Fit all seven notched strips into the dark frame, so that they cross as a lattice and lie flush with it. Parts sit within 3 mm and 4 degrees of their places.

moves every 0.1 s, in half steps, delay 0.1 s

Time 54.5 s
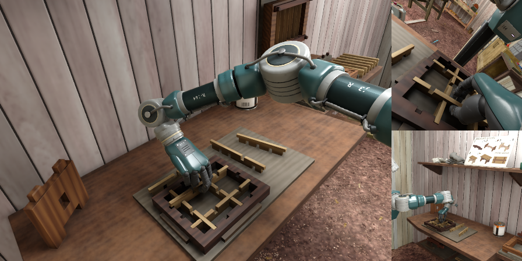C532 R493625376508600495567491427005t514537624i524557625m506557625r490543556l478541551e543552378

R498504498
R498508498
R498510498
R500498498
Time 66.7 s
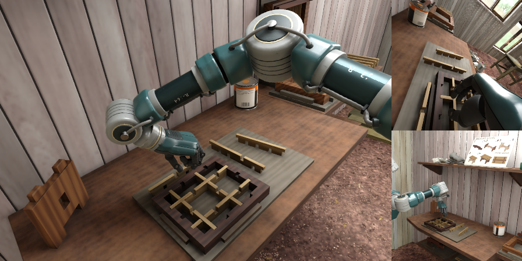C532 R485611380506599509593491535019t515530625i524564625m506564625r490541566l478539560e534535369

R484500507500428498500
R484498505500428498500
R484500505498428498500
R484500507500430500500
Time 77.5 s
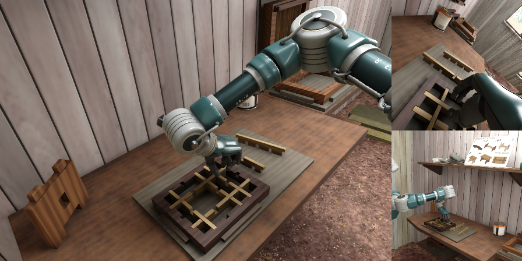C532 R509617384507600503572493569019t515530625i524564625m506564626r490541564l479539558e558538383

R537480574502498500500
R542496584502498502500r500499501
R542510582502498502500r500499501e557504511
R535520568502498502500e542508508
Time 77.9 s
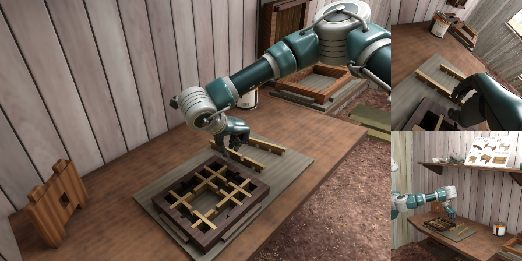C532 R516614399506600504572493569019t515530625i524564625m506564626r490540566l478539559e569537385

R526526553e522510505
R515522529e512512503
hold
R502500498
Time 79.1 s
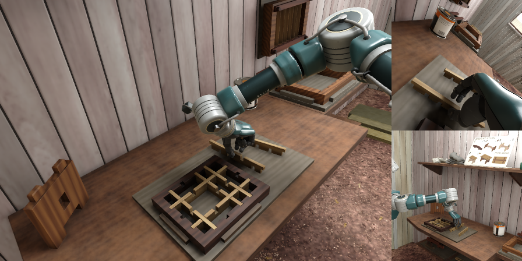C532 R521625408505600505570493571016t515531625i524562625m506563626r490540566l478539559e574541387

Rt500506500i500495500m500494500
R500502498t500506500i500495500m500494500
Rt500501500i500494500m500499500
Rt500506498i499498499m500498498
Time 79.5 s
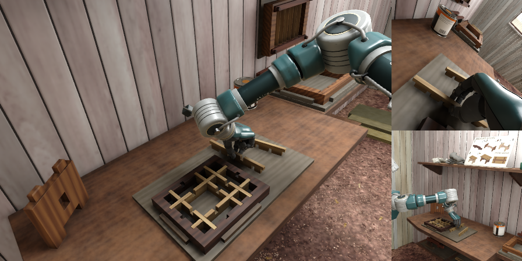C532 R521626408505600505570493571007t515536626i524557626m506557626r490540566l478539559e573542387

Rt501511496i499497498m500496497r500501498l501500498
Rt501516494i498495497m500493497r500500497
Rr500500497l501500497
R502492496t501513495i499493498r500500497
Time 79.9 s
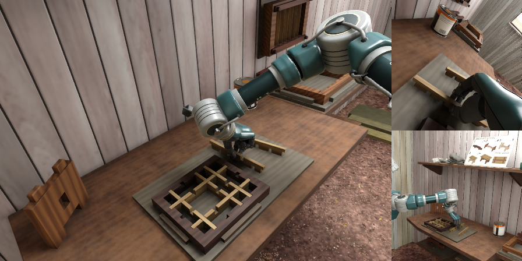C532 R521626408505600505570493571005t515537625i524558625m507557626r490540564l479539558e573542387

R502480496m499493497r500500497l501500498
R500460498r500500497l500500498
R500440498
R498432492500506500500r500500497l500500498
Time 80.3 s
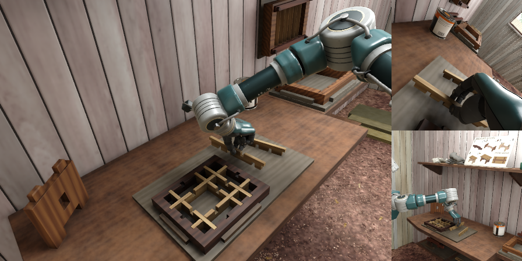C532 R521621408505600505570493571005t515537624i524557626m506557626r490540561l479539555e575541387

R493438480500518500500
R487452469500534500500r500501497l500501498
R480468457498548500500
R474480447498560500500e439496489
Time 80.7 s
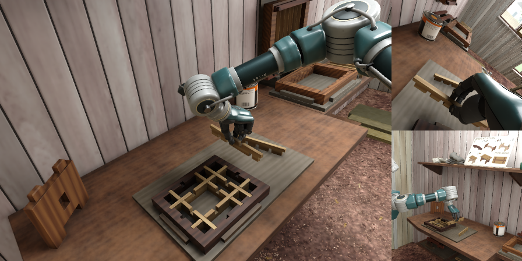C532 R520611405506600505578493562005t515537624i524557626m506557626r491540558l479540553e574536386

R471488441498566500500r499501499l500501499e435500487
R469492437498570498500e437494483
R471498437498570500500e445500485
R471502437498572500500r500502499l500501499e455508488
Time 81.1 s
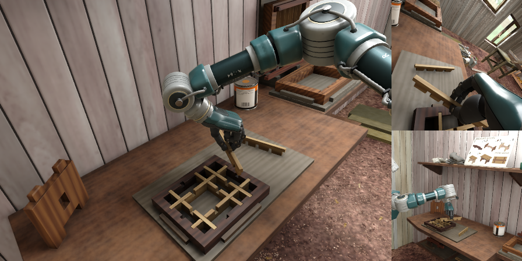C532 R514608394507600501597493522005t515537624i524557626m506557626r490541557l478541552e562535383

R471504437498572500500e468520493
R471506437498572500500e476518495
R471508437498570502500
R473512439498568502500
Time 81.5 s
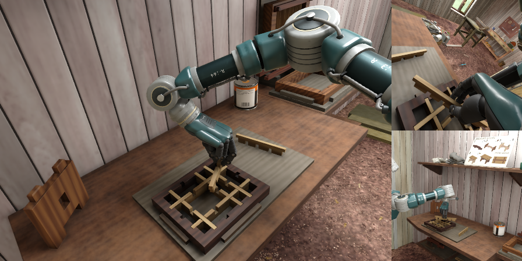C532 R507609382507600497596492472005t515537624i524557626m506557626r490543556l478542551e554537381

R475516445498562502500
R480524455498552502500
R484532467498538502500
R491528478500524502500
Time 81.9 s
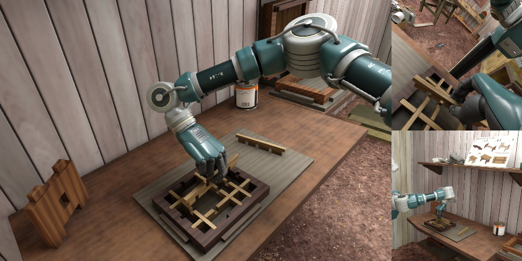C532 R501613370504600493573493432005t515537624i524557626m506557626r490543556l478542551e554541382

R498516490500512500500
R500502496
hold
hold
R500502498
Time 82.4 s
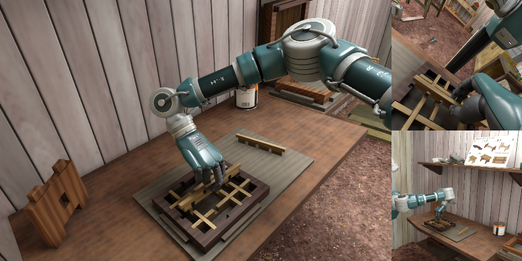C532 R501616368504600493568492427005t515537624i524557626m506557626r490543556l478542551e554543382

R500506498
R500510498498498498500
R498512498
R498512498
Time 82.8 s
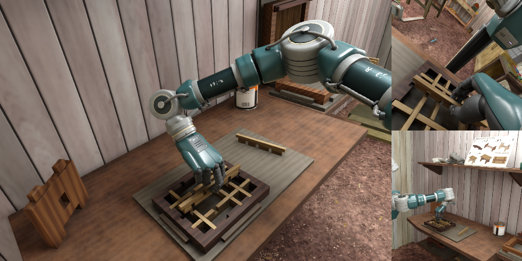C532 R501618368504600492568491427005t515537624i524557626m506557626r490543556l478542551e554544382

R500510498502500498500
R502510498
R500510498502500498500
R500512498502500498500
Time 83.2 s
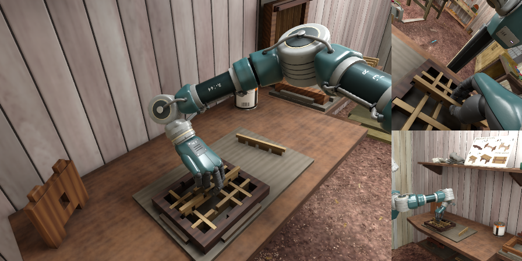C532 R500620368506600493568491427005t515537624i524557626m506557626r490543556l478542551e552545382

R500512498
R500508496502500498500
hold
hold
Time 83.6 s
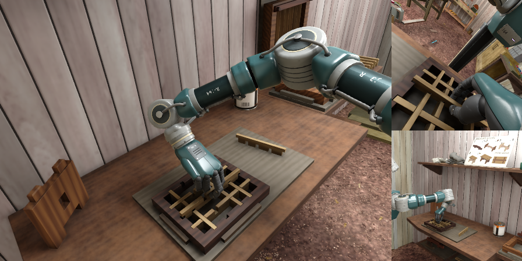C532 R500622368507600493568490427005t515537624i524557626m506557626r490543556l478542551e551547381

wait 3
R500500498502500500500
R500502498
R500504498
R500504498500498500500
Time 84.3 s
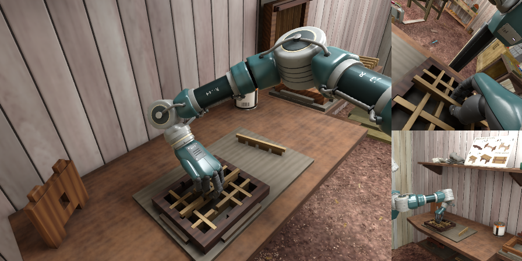C532 R500623368507600494568491427005t515537624i524557626m506557626r490543556l478542551e551547381

R500504496t502513496i498493497
R502504496500500500500
R502504496500502500500
R502506498
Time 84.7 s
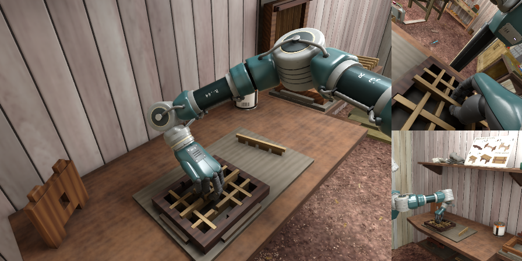C532 R500624368507600494568491428005t515537625i523557625m506557626r490543556l478542551e550547381

R500508498
R500510498
R500510498
hold
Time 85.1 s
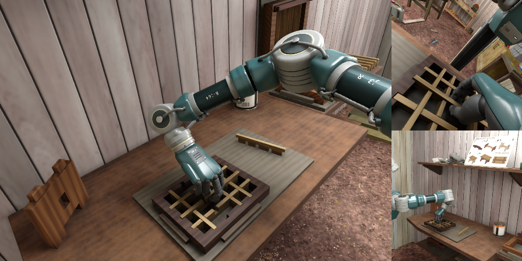C532 R500625368507600494568491427005t515537625i523557625m506557626r490543556l478542551e550548381

hold
hold
R500498498t502512496i499494498m500494497
R500496498t501505499i500497499m500497499
Rt500499500i500501500m500501500
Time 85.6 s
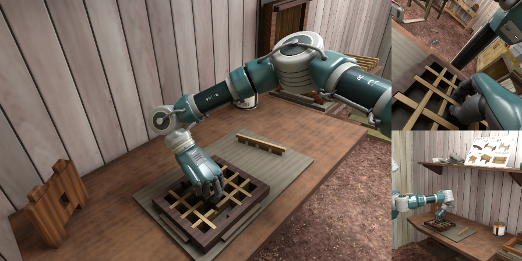C532 R500626368507600494568491427005t515537625i523557625m506557625r490543556l478542551e550549381

Rt500499500
Rt500499500i500502500m500502500
Rt500498500i500502500m500502500
Rt500496500i500504500m500504500
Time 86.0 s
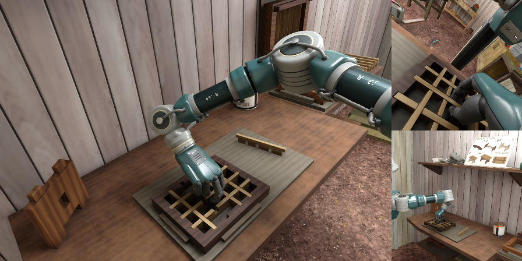C532 R500626368507600494568491427009t515535625i524558625m506558626r490543556l478542551e550548381

Rr500499501l500499501
Rt500500499i500499500m500500499r500499502
R502480498t500498500i500502500m500503500r500498506l501498505
R502452498t500498500r500499504l501499504e504474500
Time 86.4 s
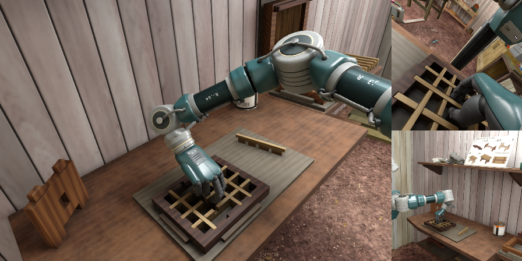C532 R500626368507600494568491427015t515532625i524562625m506562625r490542557l478541551e550548381

R508438506500506500500r500497504l501499506e518464503
R519444517500516500500r500499505
R536458536500530500500l500499504
R548472552500542500500r500501503l500500502
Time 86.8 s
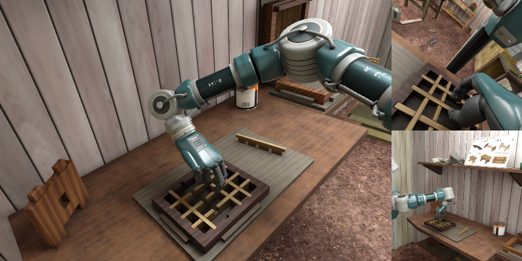C532 R502616370507600494564491424019t515530625i524563625m506564626r490539563l479540558e554542382

R559482563500552502500l500500501
R565488571500558502500r500500501
R570492575502560500500
R570498575502560500500
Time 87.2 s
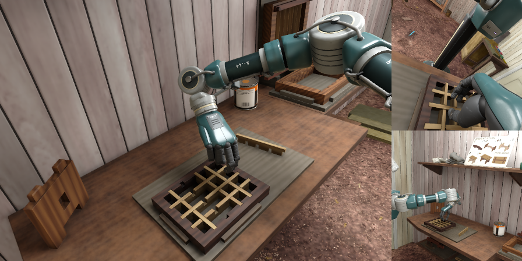C532 R513612383503600492535491407019t515530625i524564625m506564626r490540566l478539560e572542387

R570502575500560500500
R568502575500562502500e584510498
R570504575502562502500
R568506575502562500500
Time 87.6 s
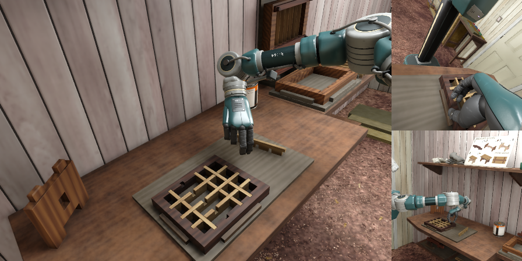C532 R527612398500600492493492401019t515530625i524564625m506564626r490540566l478539560e591544387

R565510571502558500500e568528491
R559514563502552500500
R548520550502540500500
R534526536502530500500
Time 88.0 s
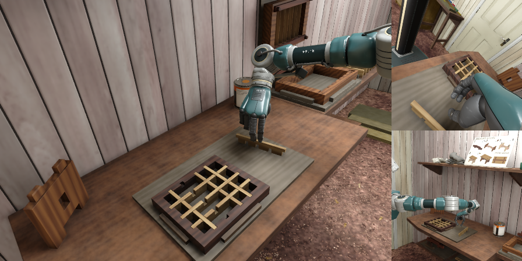C532 R540614413497600493454493412019t515530625i524564625m506564626r490540566l478539560e605548385

R519522521502520500500
R510510508
hold
R500498496
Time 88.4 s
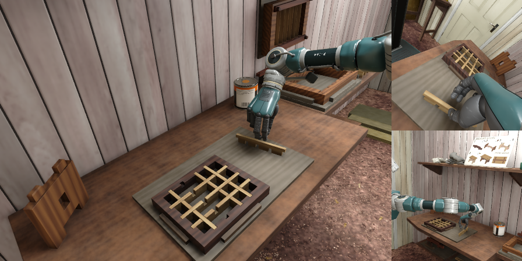C532 R545618419496600495440493420019t515530625i524564625m506564626r490540566l478539560e609550384

hold
hold
R500500496
R500512496
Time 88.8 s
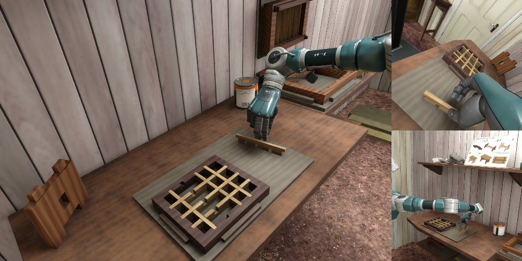C532 R545618419496600495441493420019t515530625i524564625m506564626r490540566l478539560e609550384

R498524496
R498532496
R498534496t500504500i500498500m500496500
R500526496t500506500i500495500m500494500
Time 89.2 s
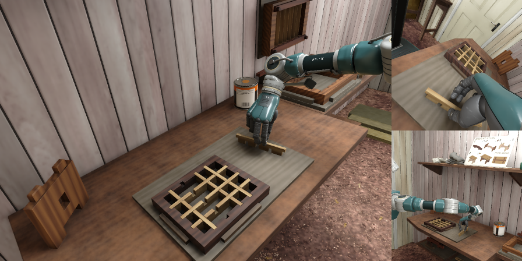C532 R544624419496600495441493420019t515530625i524564625m506564626r490540566l478539560e608551385

R500518498t500506500m500494500
Rt500506500i500495500m500494500
Rt500505500i500495500m500494500
R502498496t500500499i500495500m500499499
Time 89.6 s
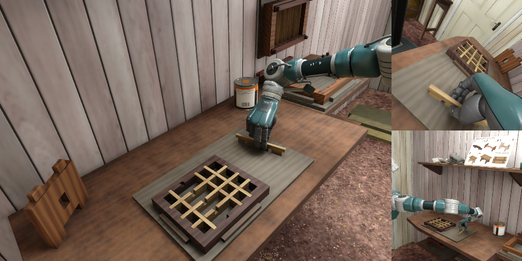C532 R544627419496600495441493420008t515536625i524559625m506558626r490540566l478539560e607553385

Rt500505498i500499499m500497498
Rt501511496i499498498m500496497r500500498l501500498
Rt502516495i499496498m500493497r500500497
Rl501500497
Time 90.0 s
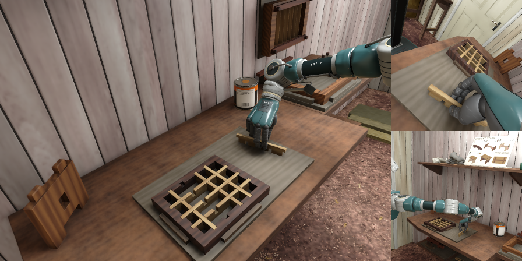C532 R544627418496600495441493420006t515537624i524558625m506557625r490540565l479539559e607553385

Ri499494498r500500497
Rt501513496m499493497r500500497l501500498
R500496496r500500497l500500498
hold
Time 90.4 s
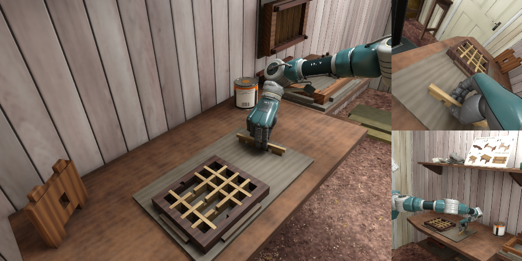C532 R544627418496600495441493420005t515537624i524557625m507557626r490540562l479539556e607553385

Rr500500497l500500498
hold
Rr500501497l500501498
hold
R500492498
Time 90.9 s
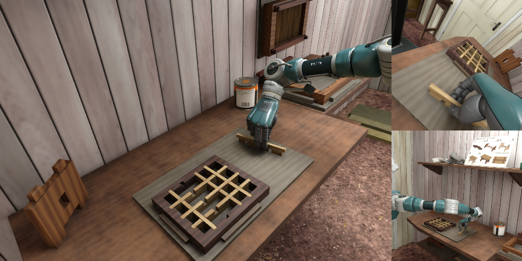C532 R544627418496600495441493420005t515537624i524557625m506557626r491540558l479540553e607553385

R500480496r499501499l500501499
R502458496
R502434496
R498424494500494500500r500502499l500501499
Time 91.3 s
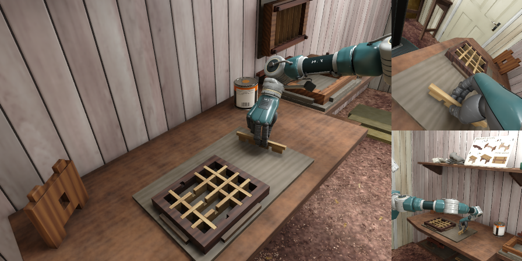C532 R544623418496600495441493420005t515537624i524557625m506557626r490541557l478541552e608552385

R489434486500482500500
R477454477500466500500
R468470467500452500500e443478515
R460480460500440498500e431480513
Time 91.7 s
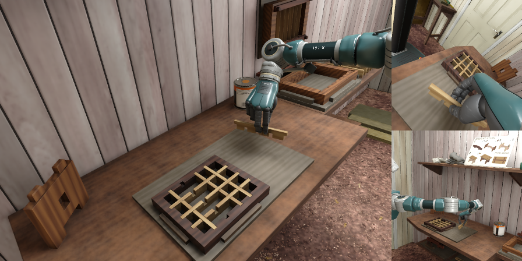C532 R543611417496600494447493415005t515537624i524557625m506557626r490543556l478542551e607549385

R456486456500432498500e420482512
R456492452500426498500
R456494452500426500500
R456496452500426500500
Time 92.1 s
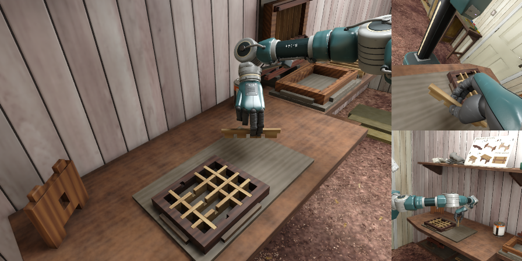C532 R535608409499600493488493401005t515537624i524557625m506557626r490543556l478542551e593545387

R454496452500426498500
R454498452502428498500
R454498452502428500500
R456500452500428500500
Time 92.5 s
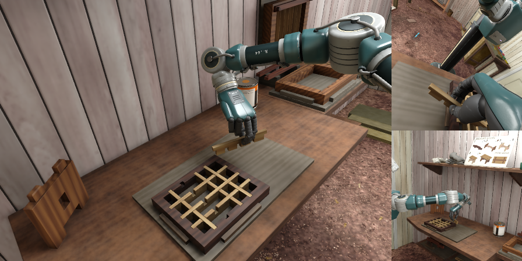C532 R526607400503600494539493408005t515537624i524557625m506557626r490543556l478542551e578543387

R456498452500426498500e431486485
R454500452502426498500
R454498452502428500500
R454502452500428500500e439470475
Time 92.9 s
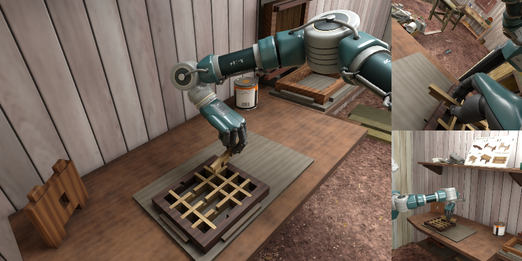C532 R517607391506600496579493440005t515537624i524557625m506557626r490543556l478542551e564540385

R456502452500428500500e441468473
R456500452502426500500e447476474
R456504452502426500500e455490478
R456506454502428500500e455488476
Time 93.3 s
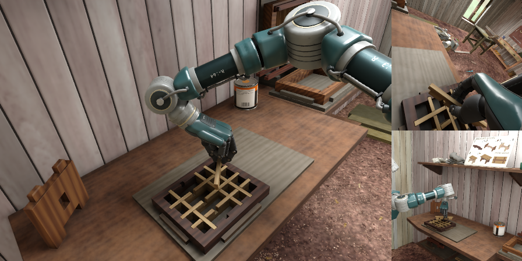C532 R506608381507600500599493493005t515537624i524557625m506557626r490543556l478542551e552535380

R456508452500428500500
R458510454500432502500
R462516458500438502500
R468524465502448500500
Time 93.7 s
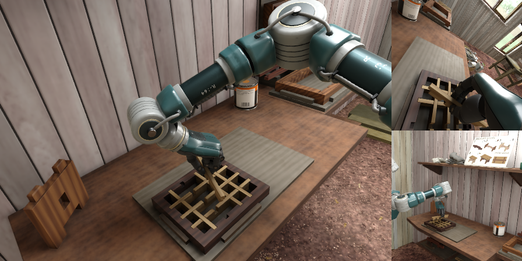C532 R497610372506600504590493542005t515537624i524557625m506557626r490543556l478542551e544533375

R477530473502460500500
R485526483500476500500
R494514492
R500504496500498500500
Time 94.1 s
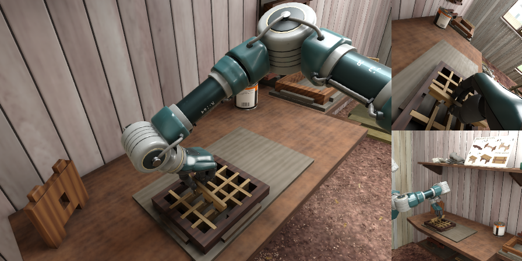C532 R492615367504600506574493567005t515537624i524557625m506557626r490543556l478542551e539534373

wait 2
R500498498
hold
R500498500
hold
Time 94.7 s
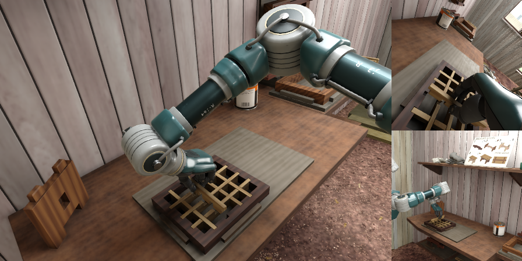C532 R491616367504600506574493567005t515537624i524557625m506557626r490543556l478542551e539535373

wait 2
R500502498500498500500
R502506500
R502510500500496498500
R502510500498496498500
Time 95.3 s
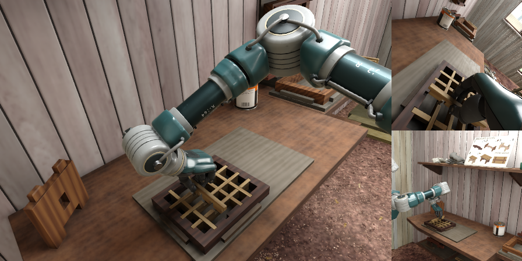C532 R491617367504600505573493568005t515537624i524557625m506557626r490543556l478542551e539535373

R502512500498496498500
R502510500
R502510498500500498500
R500510496500500498500
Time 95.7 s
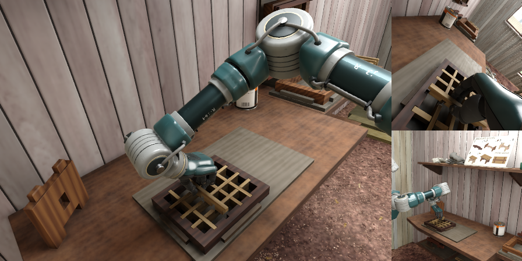C532 R492619368505600504571493570005t515537624i524557625m506557626r490543556l478542551e539536373

R500512496498500498500
R500512498498500498500
R500512500498500498500
hold
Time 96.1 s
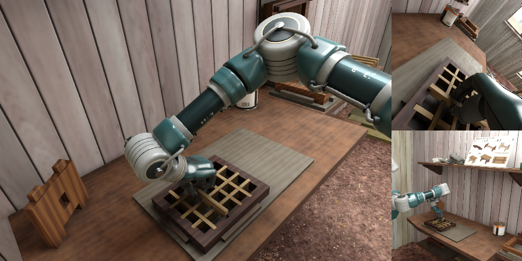C532 R492622368507600503571493570005t515537624i524557625m506557626r490543556l478542551e538538373

R500502498
hold
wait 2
R502500496
R504502496500500498500
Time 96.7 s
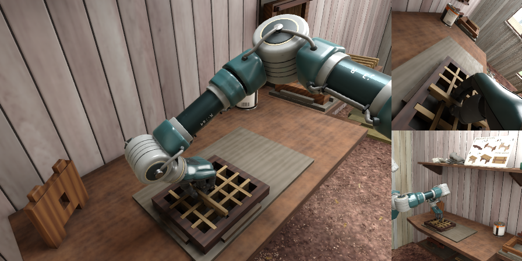C532 R492623368507600503571493570005t515537625i524557625m506557626r490543556l478542551e538539373

R502504496
R502506496
R500506496
R500504498
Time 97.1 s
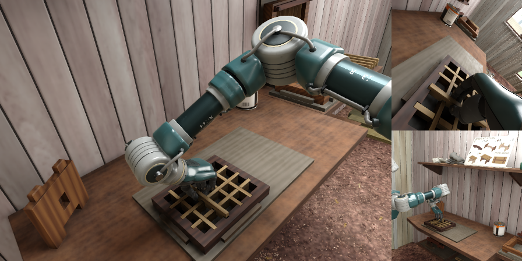C532 R492624367508600502571492570005t515537625i524557625m506557626r490543556l478542551e538539373

R500502498
R502504498500502500500
R502506498
R500508498500500500500
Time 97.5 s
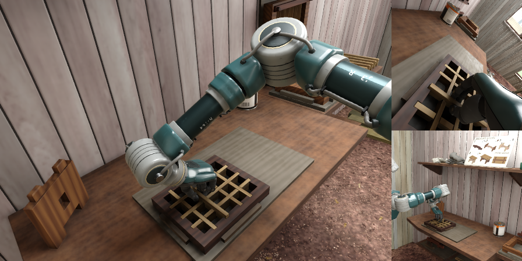C532 R492625367508600502572493569005t515537625i524557625m506557626r490543556l478542551e537540373

R500510498
R500510498
hold
hold
